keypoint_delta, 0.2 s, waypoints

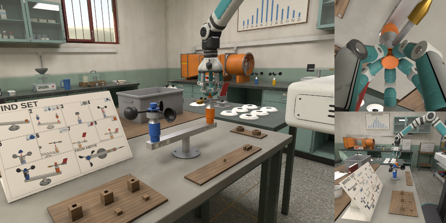R 186 139 967, 0 100 0, -37 0 93, 22, tips 0 -20 147, 18 -6 147, 11 15 147, -11 16 147, -18 -6 147. Base. Camera 380, -1 22 97, 100 3 0

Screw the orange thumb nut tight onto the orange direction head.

R500501500493500516507500482t500512494i487505492m491488491r511486491l516505491 B500500500
